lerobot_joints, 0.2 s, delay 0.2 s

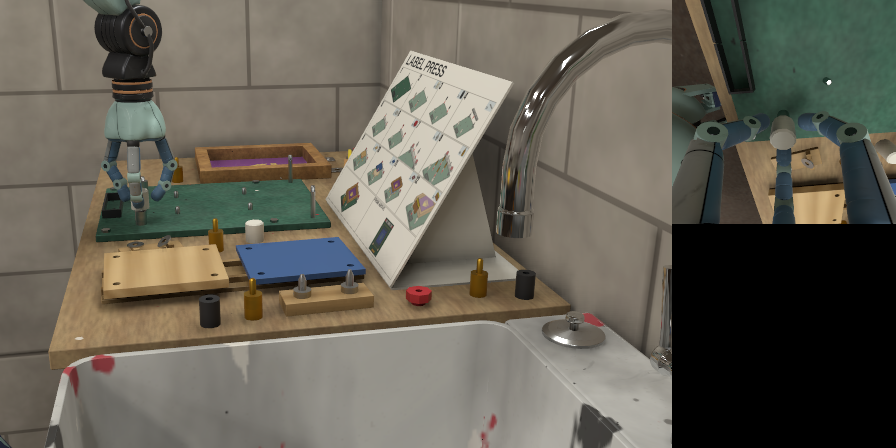R joints -39 12 136 -12 26 72, 238 210 60, 0 0 -100, 92 -39 0, 36, tips 0 -26 146, 23 13 147, -22 13 146. Torso joints 268. Base. Camera 543 -974 391, 0 95 -30, 100 0 1
{"j1.pos": -39.4, "j2.pos": 12.0, "j3.pos": 135.8, "j4.pos": -11.9, "j5.pos": 26.4, "j6.pos": 72.5, "grip.pos": 25, "thumb_x.pos": 0.0, "thumb_y.pos": -26.4, "thumb_z.pos": 146.5, "index_x.pos": 22.6, "index_y.pos": 13.0, "index_z.pos": 146.6, "middle_x.pos": -22.4, "middle_y.pos": 12.9, "middle_z.pos": 146.4, "t1.pos": 268.2, "forward.pos": 0.0, "left.pos": 0.0, "turn_left.pos": 0.0}

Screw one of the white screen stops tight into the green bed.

{"j1.pos": -39.4, "j2.pos": 11.9, "j3.pos": 136.0, "j4.pos": -12.1, "j5.pos": 26.2, "j6.pos": 17.3, "grip.pos": 26, "thumb_x.pos": 0.0, "thumb_y.pos": -25.8, "thumb_z.pos": 146.6, "index_x.pos": 22.7, "index_y.pos": 13.1, "index_z.pos": 146.7, "middle_x.pos": -22.5, "middle_y.pos": 13.0, "middle_z.pos": 146.4, "t1.pos": 268.2, "forward.pos": 0.0, "left.pos": 0.0, "turn_left.pos": 0.0}
